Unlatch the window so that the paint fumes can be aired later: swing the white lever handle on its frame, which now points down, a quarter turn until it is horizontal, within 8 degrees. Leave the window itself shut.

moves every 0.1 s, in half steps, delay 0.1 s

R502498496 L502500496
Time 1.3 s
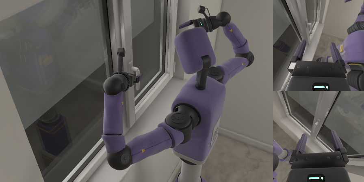C539 R546659546405532494482463591068e621690540 L491662477527538589595502470068e483687399

E503490
E510465
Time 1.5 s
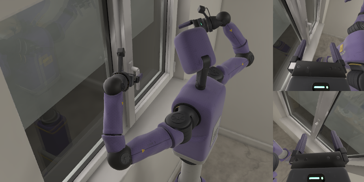C539 R546659546405532494482463591068e621690540 L491662477527538589595502470068e483687399

L504498497 E519431
E527401
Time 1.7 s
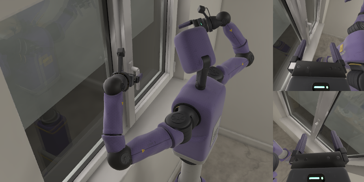C539 R546659546405532494482463591068e621690540 L491662477527538589595502470068e483687399

R504500497 E532384
E532384
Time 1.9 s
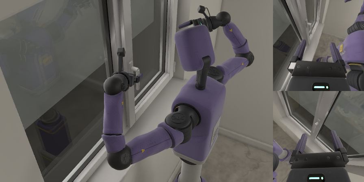C539 R546659546405532494482463591068e621690540 L491662477527538589595502470068e483687399

E527403
E518436
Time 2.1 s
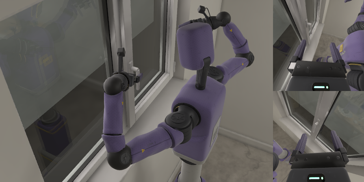C539 R546659546405532494482463591068e621690540 L491662477527538589595502470068e483687399

hold
hold
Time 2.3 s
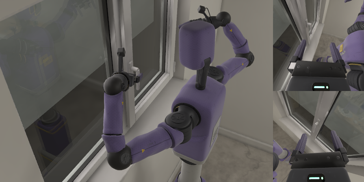C539 R546659546405532494482463591068e621690540 L491662477527538589595502470068e483687399

hold
hold
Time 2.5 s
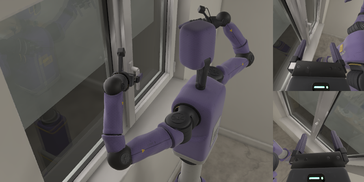C539 R546659546405532494482463591068e621690540 L491662477527538589595502470068e483687399

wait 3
R502502497 L502502497
R502510497e502508497 L502510497e496516505
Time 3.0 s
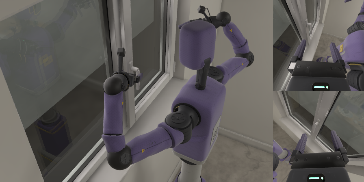C539 R546659546405532494482463591068e621690540 L491662477527538589595502470068e483687399

R502520497e504516495 L502522497e494528508
R502528497e504526495 L501530498e494538508
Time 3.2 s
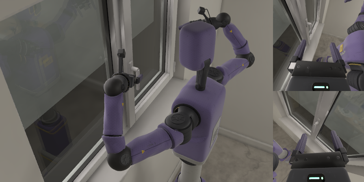C539 R546662546406532494482463591068e622692539 L491664477527538589595502470068e482690400

R501538498e504534495 L501538498e495544506
R501546498e504542495 L502546497e496550505
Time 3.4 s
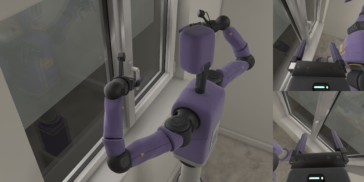C539 R546666546405532494482463591068e622696538 L491669477527538589595502470068e482694401

R502552497e507546490 L502552497e499554502
R504554495e507546490 L502554497e500554500
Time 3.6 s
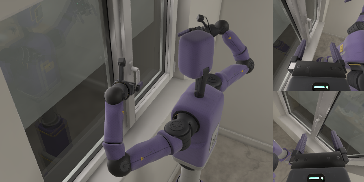C539 R546672546405532494482463591068e623701537 L491675477527538589595502470068e482700401

R502548497e504544495 L502550497e499552502
R502542497e500542500 L501544496e496548505
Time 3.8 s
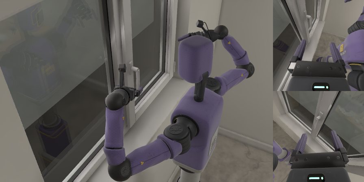C539 R546678546405532494482463591068e624706536 L491680477527538589595502470068e482706400

R502542497e500540500 L501542496e496546505
R501540498e500538500 L501538498e498542503
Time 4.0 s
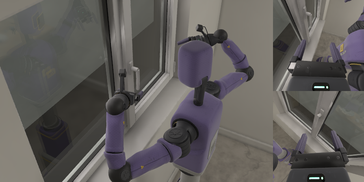C539 R546682546405532494482463591068e624710536 L491685477527538589595502470068e482711401

R501536498e501534498 L504536498e498538503
R502534497e501532498 L502536497e499538502
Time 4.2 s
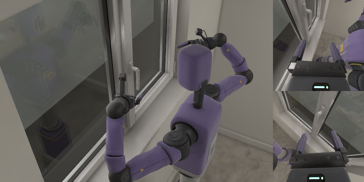C539 R546687546405532494482463591068e624714536 L491689477527538589595502470068e481715401

R504532495e501532498 L502532497e499534502
R502526497e498526499 L502526497e496528505
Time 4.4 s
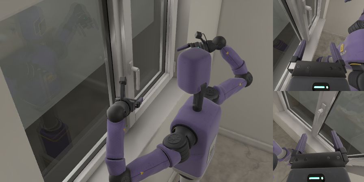C539 R546690546405532494482463591068e624718536 L491693477527538589595502470068e481719401

R501534498e500534500 L502534497e498538503
R501542498e499542502 L502542497e498546503
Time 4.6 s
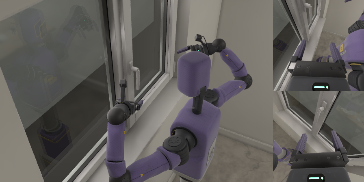C539 R546694546405532494482463591068e624721536 L491697477527538589595502470068e481723401

R502540497e499540502 L501540498e496542505
R502532497e500532500 L501532498e496534505
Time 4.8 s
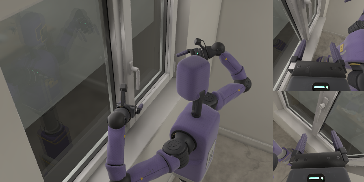C539 R546699546405532494482463591068e624726536 L491701477527538589595502470068e481728402

R502530497e501528498 L502530497e496532502
R502532497e500530500 L502532497e496534502
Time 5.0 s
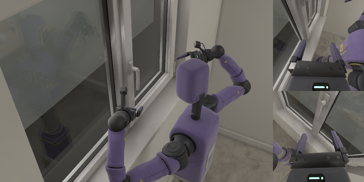C539 R546702546405532494482463591068e624729535 L491705477527538589595502470068e481732402

R502534497e500532500 L502534497e496536502
R501534498e500534500 L502534497e498538503
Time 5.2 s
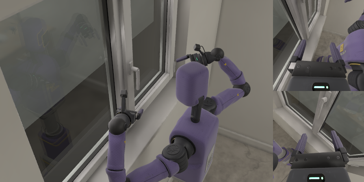C539 R546706546405532494482463591068e624733535 L491708477527538589595502470068e481735402

R501530498e499530502 L502532497e495536504
R502534497e499534502 L501534498e495536504
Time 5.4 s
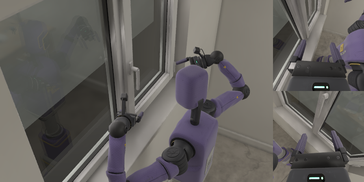C539 R546709546405532494482463591068e624737535 L491712477527538589595502470068e480739402

R502538497e500538500 L501538498e496538502
R502536497e500536500 L502536497e495540504
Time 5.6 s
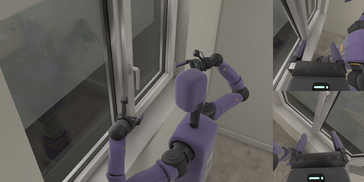C539 R546714546405532494482463591068e624741535 L491716477527538589595502470068e480744403

R502530497e498532503 L502530497e493536510
R502522497e496526505 L502522497e493530510
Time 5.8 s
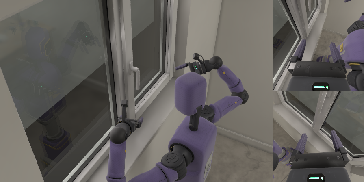C539 R546717546405532494482463591068e624745535 L491720477527538589595502470068e479748403

R501512498e498516503 L502514497e494520508
hold
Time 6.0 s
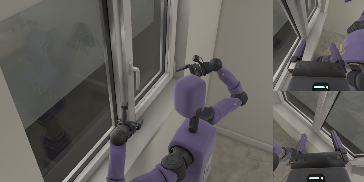C539 R546719546405532494482463591068e624746535 L491722477527538588595502470068e479750404

R502500497
hold
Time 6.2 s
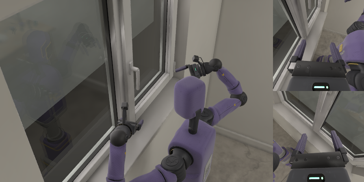C539 R546719546406532494482463591068e624747535 L491722477527538588595502470068e479750404

hold
hold
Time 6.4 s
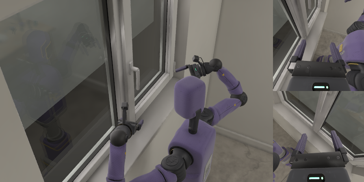C539 R546719546405532494482463591068e624747535 L491722477527538589595502470068e479750404

R481490498497508500500
R460478497493516502500
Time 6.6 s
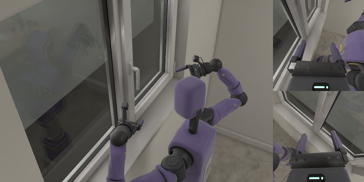C539 R544718546405532496484463592068e623745536 L491722477527538589595502470068e479750404

R440470493488522503500
R429468492485528506500
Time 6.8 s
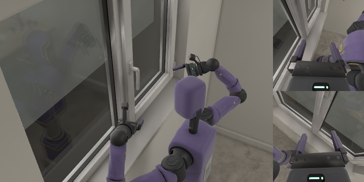C539 R538715546405531503492467594068e621740538 L491722477527538589595502470068e479750404

R428472489484532508500
R434478485484532508500
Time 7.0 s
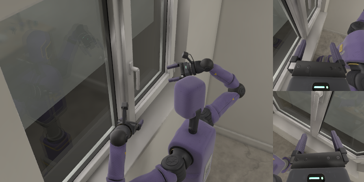C539 R529712545405530513504473596068e619731537 L491722477527538589595502470068e479750404

R437486480484530508500
R441494478484528508500
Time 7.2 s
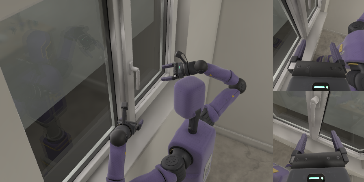C539 R522710544407528522516479596068e617720531 L491722477527538589595502470068e479750404

R447504478485530506500e465410424
R454514475484530505500e457428438
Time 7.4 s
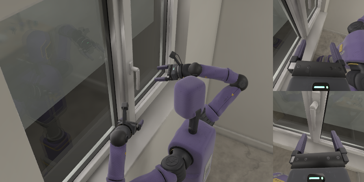C539 R516711542409528531528485595068e613710523 L491722477527538589595502470068e479750404

R459522474484528505500e452448474
R467524478484528505500e451464506
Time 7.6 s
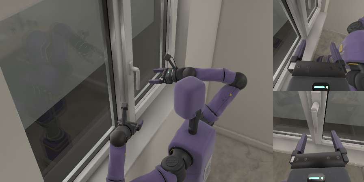C539 R511713539413529539538491592068e608704519 L491722477527538589595502470068e479750404

R479522482487524508500e456476515
R488518486491518506500e464484515
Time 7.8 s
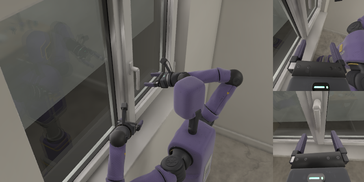C539 R507716537416529546547497588068e604702520 L491722477527538589595502470068e479750404

R498510493495510504500e477490510
hold
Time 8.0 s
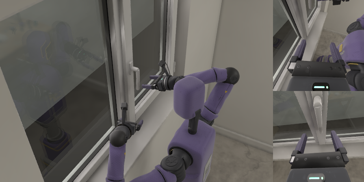C539 R507717536418529549551500586068e601701522 L491722477527538589595502470068e479750404

hold
L504498501
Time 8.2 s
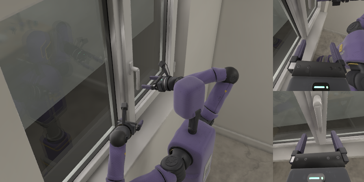C539 R507717536418529549551500586068e601701522 L491722477527538589595502470068e479750404

hold
hold
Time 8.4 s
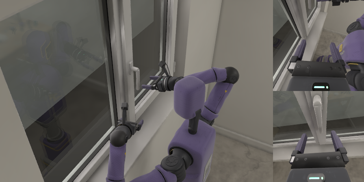C539 R507717536418529549551500586068e601701522 L491722477527538589595502470068e479750404

hold
R506498499
hold
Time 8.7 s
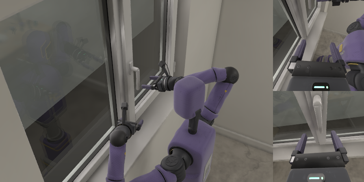C539 R507717536418529549551500586068e601701522 L491722477527538589595502470068e479750404

hold
hold
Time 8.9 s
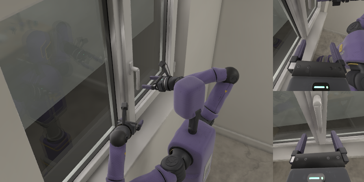C539 R507717536418529549551500586068e602701522 L491722477527538589595502470068e479750404

R484522515500500500494e472498527
R463544530500500500484e446500555
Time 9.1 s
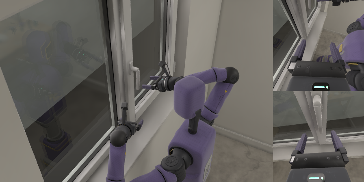C539 R505719537418529549551500586064e599700524 L491722476527538589595502470068e479750404

R448554539498500499500e430508573
R446552539498500499488e424520578
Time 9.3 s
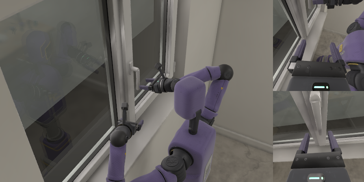C539 R499725541418530549551500586052e592701532 L491722477527538589595502470068e479750405

R456540532e438524563
R472524521e457520540
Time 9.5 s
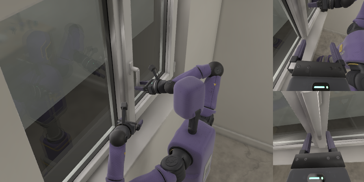C539 R493730545418530549551500586040e585704539 L491722477527538589595502470068e479750404

R490510510e477512520
R502502501
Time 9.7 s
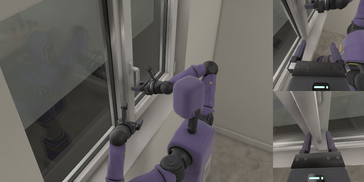C539 R492731547418530549551500586040e583705541 L491722477527538589595502470068e479750404

hold
R503498500502500501460
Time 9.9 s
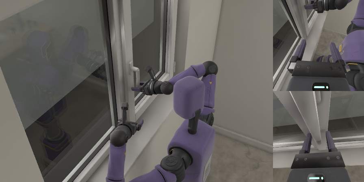C539 R492731546418530549551500586040e583705541 L491722477527538589595502470068e479750404

hold
R502500501
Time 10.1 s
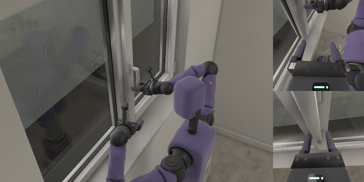C539 R492731546418529549551500586036e583705541 L491722477527538589595502470068e479750404

hold
hold
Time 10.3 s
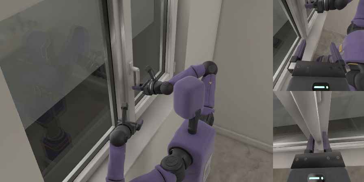C539 R492731546418529549551500586016e583705541 L491722477527538589595502470068e479750404

hold
hold
R510498507508500496500e498506509
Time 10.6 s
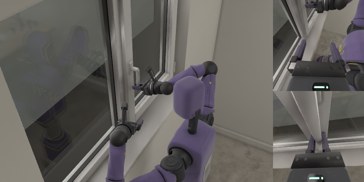C539 R492731546418529549551500586016e583705541 L491722477527538589595502470068e479750404

R514498515517500490500e502512514
R518496529528500483500e505508506
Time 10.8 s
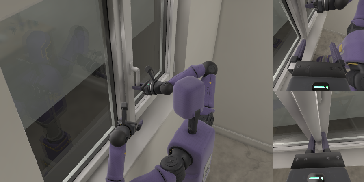C539 R492731546418529549551497586017e583707543 L491722476527537589595502470068e479750404

R526494542536502479500
R530490550538502479500
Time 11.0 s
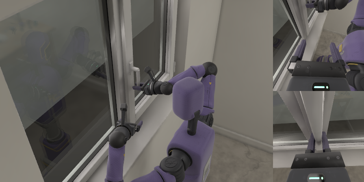C539 R492731547419530551549486586018e585708544 L490722475527537589595502470068e478750405

R530486553538504479500e506500502
R530482550537504480500e502500501
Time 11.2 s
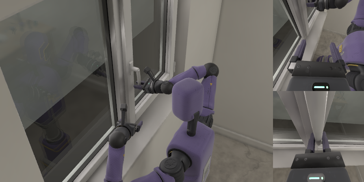C539 R495730551421529555547471583018e587709544 L491722476527537589595502470068e478750406

R528478546539504482500
R526474542539502482500
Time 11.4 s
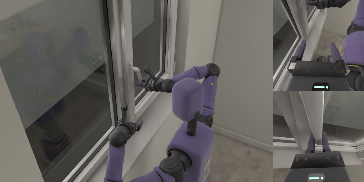C539 R497729555424528559545457579017e589710544 L491722477527538589595502470068e478750406

R524472538537502480500 L504498501
R521470536539502482500
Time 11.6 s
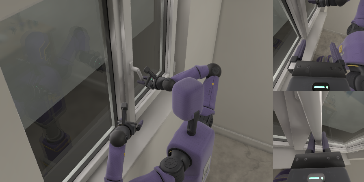C539 R499727558425526562541445573017e590709543 L491722477527538589595502470068e478750406

R520466533539502482500
R519464532539502482500e498492493
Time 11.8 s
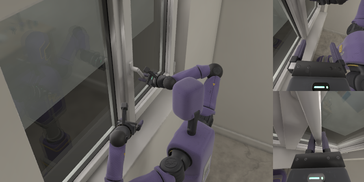C539 R500725561427523564537434565017e591708542 L491722477527538589595502470068e478750405

R518462529539502482500e497496498
R517460528539502482500
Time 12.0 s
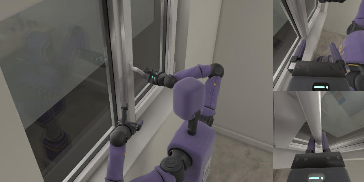C539 R502723563429521567531424557017e592709542 L491722477527538589595502470068e478750405

R516456525540502483500
R513454522542502481500
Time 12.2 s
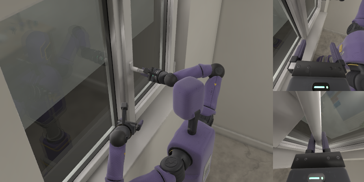C539 R503719566430517569525415547017e593708541 L491722477527538589595502470068e479750405

R511454518542502481500e495496496
R508454516539500482500e496498499
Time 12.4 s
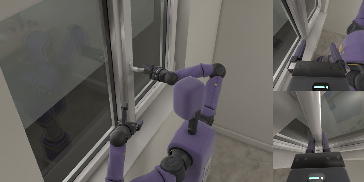C539 R504716567432513572519408535017e593708541 L491722477527538589595502470068e479750405

R508452513539500482500e498492493
R504450511540500483500e495494496
